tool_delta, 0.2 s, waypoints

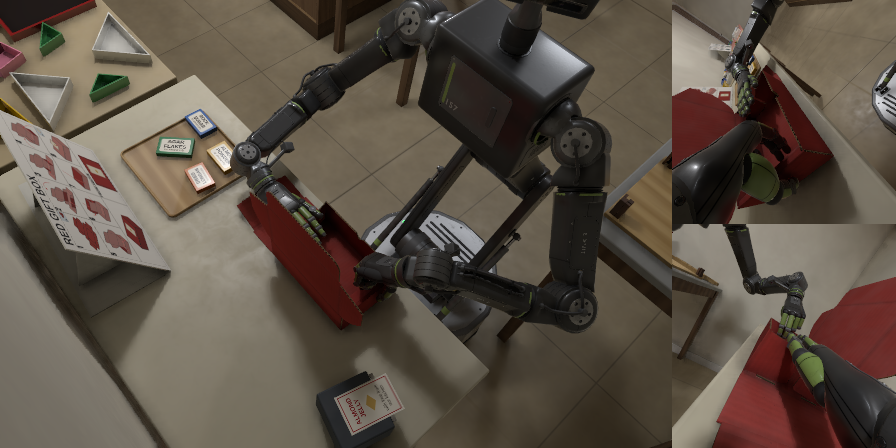R -18 1167 687, 42 82 -40, 47 -57 -68, 28, tips 50 106 74, 26 143 97, 4 153 102, -18 145 97, -40 123 85. L 137 1125 519, -17 96 -21, 66 -5 -75, 32, tips 15 -23 124, 24 -72 125, 6 -68 126, -10 -40 66, -21 -39 60. Base. Camera 1171, 4 85 52, 100 -5 0

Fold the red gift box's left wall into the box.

R501489513502506505503t505497502i500500500m500500500r500499501l495492507 L499502503491500499481t501493498i500503500m500501498r500500498l500500498 B500500500
